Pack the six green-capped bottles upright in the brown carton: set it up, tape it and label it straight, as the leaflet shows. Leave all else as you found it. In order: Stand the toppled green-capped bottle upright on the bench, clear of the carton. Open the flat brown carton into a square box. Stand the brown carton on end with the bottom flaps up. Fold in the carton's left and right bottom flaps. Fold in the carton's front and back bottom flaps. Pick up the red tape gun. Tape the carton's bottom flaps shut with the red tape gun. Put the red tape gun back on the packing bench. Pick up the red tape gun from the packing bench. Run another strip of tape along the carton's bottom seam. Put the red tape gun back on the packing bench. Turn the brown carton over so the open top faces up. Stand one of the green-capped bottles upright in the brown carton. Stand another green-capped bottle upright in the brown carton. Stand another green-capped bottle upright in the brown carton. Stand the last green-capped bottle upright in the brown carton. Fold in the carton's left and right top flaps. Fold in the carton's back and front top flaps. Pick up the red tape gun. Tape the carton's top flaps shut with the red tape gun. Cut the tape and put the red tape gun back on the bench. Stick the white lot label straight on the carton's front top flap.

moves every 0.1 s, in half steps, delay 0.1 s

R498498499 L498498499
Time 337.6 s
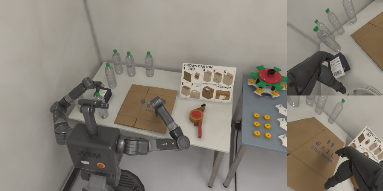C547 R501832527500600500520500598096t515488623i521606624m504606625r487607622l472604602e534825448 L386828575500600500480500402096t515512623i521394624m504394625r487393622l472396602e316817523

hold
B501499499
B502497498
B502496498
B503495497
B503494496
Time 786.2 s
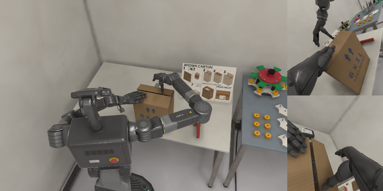C547 R503784544488597520449477583096t522483621i521602625m504607625r488607621l472604602e559745447 L462800512526595518421532448029t556396574i527357597m504348603r482357599l460377585e357792482

R497390500t498502501 L497388497m500499498r499500500
R497412497t493504502e494476510 L498412496500500500500m499498498r501498498
R497452497t492504502e497482503 L498454496r501497497
hold
hold
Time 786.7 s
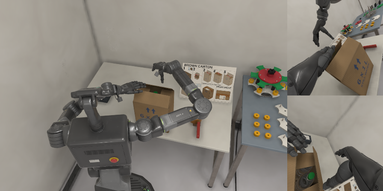C547 R503762545487597521449476582096t518486622i521602625m504607625r488607621l472604602e558740449 L462778512526595517421531448029t556396574i527357597m504346601r482356599l460377585e361779490

hold
hold
L497498497
R498496496
hold
L497498497
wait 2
R499454502489512501500
R499412507477522502500
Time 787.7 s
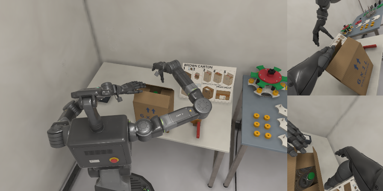C547 R503762544487597521449476582096t515487623i521602625m504607625r488607621l472604602e558740449 L462778512526595517421531447029t556396574i527357597m504346602r482355598l460377585e361780490

R498390512473526504500
R499398510473526504500e464444556
R502408510475526502500e460440550
R506420508476526501500
R506436508477528499500
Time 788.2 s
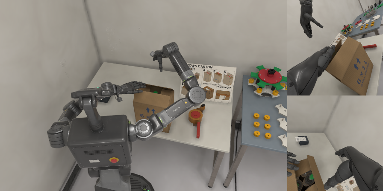C547 R504738547487599501469495595096t515487623i521602625m504607625r488607621l472604602e550728462 L462778512526595517421531447029t556396574i527357597m504346602r482355598l460377585e361780490

R506450508479530498500
R509460508480530496500
R510468506481532495500
R512476507484532494500
R513482506485532493500
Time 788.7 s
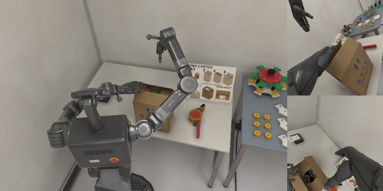C547 R507725549487598485496515599096t515487623i521602625m504607625r488607621l472604602e539717471 L462778512526595517421531447029t556396574i527357597m504346602r482355597l460377585e361780490

R516488506488532493500
R517494504489534491500
R517498504489534491500
R519502505491534489500e479482506
R519506505493534489500
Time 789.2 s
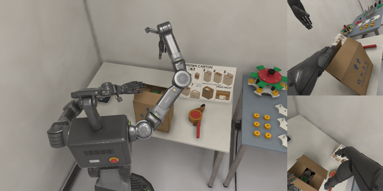C547 R512723551487597477527525593096t515487623i521602625m504607625r488607621l472604602e532711475 L462778512526595517421531447029t556396574i527357597m504346602r482355597l460377585e362780490

R521508502495536490500
R523512501496536489500
R524516502498534487500
R523520501500534487500
R523524501502534488500
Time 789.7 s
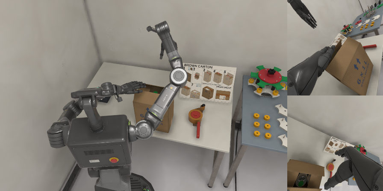C547 R518726552489597477558525578096t515487623i521602625m504607625r488607621l472604602e529709477 L462778512526595517421531447029t556396574i527357597m504346602r482355597l460377585e362780490

R524528499503536487500
R523532498503534487500
R523534498503534487500
R524538497504534485500
R524540497507534485500e510512498
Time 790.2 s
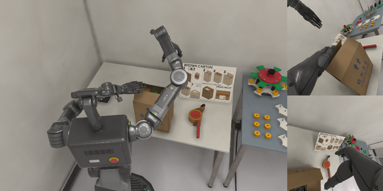C547 R525735553493598482582516556096t515487623i521602625m504607625r488607621l472604602e530712478 L462778512526595517421531447029t556396574i527357597m504346602r482355597l460377585e362780490

R524542497507532485500e508512499
R524542497507532485500e506514502
R519540495506530487500
R511524496505520491500
R503508497
